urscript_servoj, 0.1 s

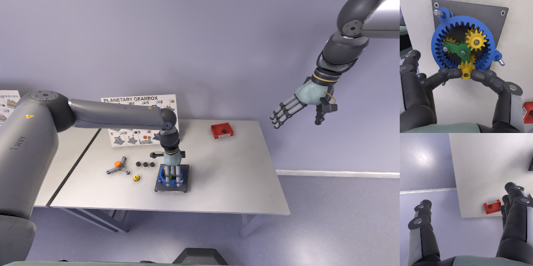R joints 142 41 -138 100 -75 35 47, 528 -327 396, 0 0 -100, 0 100 0, 126, tips 0 -75 145, 23 74 147, 0 74 147, -23 74 147. L joints 91 26 -114 97 -67 -1 -19, 501 126 97, -3 0 -100, 100 1 -3, 12, tips 0 16 128, 23 -83 142, 0 -14 130, -23 -84 142. Torso joints 868. Base. Camera 136 1 744, 68 2 -73, 2 -100 0
servoj([2.4831, 0.7179, -2.4089, 1.7437, -1.3148, 0.6027, 0.8212]) # right
rq_move(0) # right
set_thumb([0.000, -0.075, 0.145]) # right
set_index([0.023, 0.074, 0.147]) # right
set_middle([0.000, 0.074, 0.147]) # right
set_ring([-0.023, 0.074, 0.147]) # right
servoj([1.5828, 0.4474, -1.9919, 1.6899, -1.1660, -0.0145, -0.3271]) # left
rq_move(231) # left
set_thumb([0.000, 0.016, 0.128]) # left
set_index([0.023, -0.083, 0.142]) # left
set_middle([0.000, -0.014, 0.130]) # left
set_ring([-0.023, -0.084, 0.142]) # left
set_torso([0.868])
set_base([0.000, 0.000, 0.0000])

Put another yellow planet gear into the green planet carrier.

servoj([1.5709, 0.4436, -1.9962, 1.6791, -1.1571, -0.0225, -0.3332]) # left
rq_move(255) # left
set_thumb([0.000, 0.013, 0.127]) # left
set_middle([0.000, -0.010, 0.128]) # left
set_base([0.000, 0.000, 0.0004])
